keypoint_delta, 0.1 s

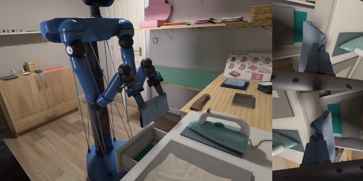R 11 405 812, 39 86 -33, -65 51 56, 3. L 142 405 965, 39 86 -34, 65 -52 -56, 3. Base. Camera 1380, -2 36 93, 100 6 0

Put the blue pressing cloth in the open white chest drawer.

R503508499496503503502499498 L503509499496501503502497498 B500500500
